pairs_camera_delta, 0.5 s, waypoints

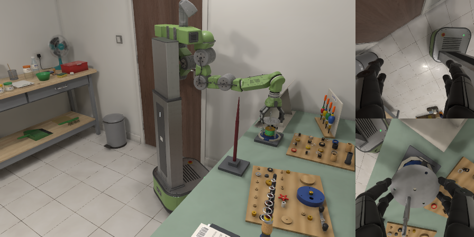R 572 7 1607, 3 91 41, 100 -2 -3, 95, tips 19 -55 147, 18 56 147, -18 57 148, -18 -56 148. L -152 -309 2381, 3 91 41, 44 36 -82, 126, tips 18 74 147, 18 -74 147, -18 -74 147, -18 74 147. Base. Camera 820, -3 -91 -41

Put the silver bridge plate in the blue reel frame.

R: position x=+2 y=+10 z=+5 rotation rx=+0.1 ry=+0.4 rz=+0.0 grip=-15 thumb thumb_x=+0 thumb_y=+16 thumb_z=+1 index index_x=+0 index_y=-24 index_z=+1 middle middle_x=+0 middle_y=-24 middle_z=+1 ring ring_x=+0 ring_y=+25 ring_z=+1 | L: position x=+0 y=+0 z=+0 | base forward=+0 left=-1 turn_left=+0.0
